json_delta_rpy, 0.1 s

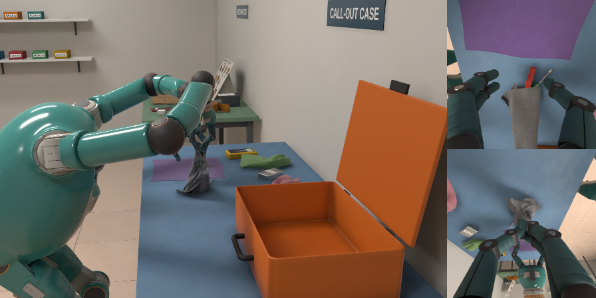R 493 -41 993, 0 37 -93, -100 0 0, 0, tips 0 -3 146, 12 1 147, -12 6 148. L 470 153 904, 0 -1 -100, 100 1 0, 74, tips 0 46 145, 12 -45 147, -12 -45 147. Base. Camera 346 -1591 1419, 13 95 -27, 99 -14 -1

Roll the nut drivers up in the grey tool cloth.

{"right": {"position": {"x": 0.3, "y": -3.0, "z": 0.3}}, "left": {"grip": 0.60}}
